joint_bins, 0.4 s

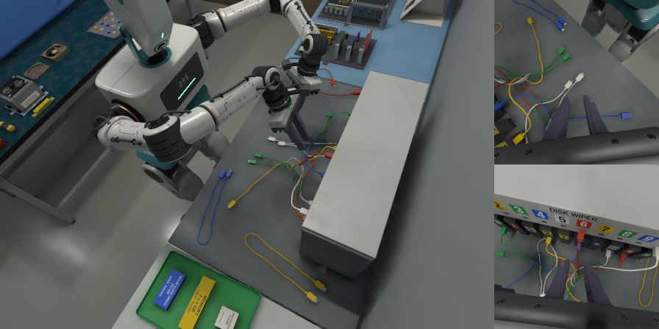R joints 117 7 -105 87 92 -73 76, 539 30 207, 43 3 -90, 7 -100 0, 30. L joints 100 50 -98 98 116 -85 -78, 429 187 139, -19 -29 -94, -83 56 0, 30. Torso joints 322. Base. Camera 712 -481 968, -33 41 -85, 88 46 -13

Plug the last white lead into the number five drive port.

137 158 127 218 107 144 155 60 130 108 131 126 134 114 95 60 127 128 128 128
